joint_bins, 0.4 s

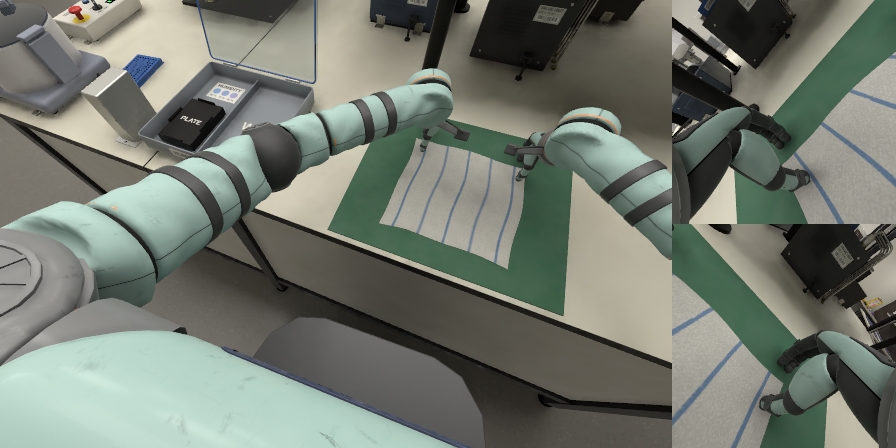R joints 57 40 -52 77 55 -75 74, 622 -202 876, 1 -1 -100, 100 -8 1, 41, tips 11 11 105, 18 65 105, 4 65 105. L joints 68 12 -51 51 48 -72 67, 642 6 876, 1 0 -100, -100 9 -1, 41, tips 13 -11 105, 18 -65 105, 4 -65 105. Torso joints 279. Base. Camera 99 22 1389, 45 19 -88, 33 -94 -3

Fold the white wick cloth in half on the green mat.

128 129 128 130 128 127 129 69 129 129 128 128 128 128 128 128 128 128 128 128 130 128 127 129 82 127 126 128 128 128 128 128 128 128 128 128 128 128
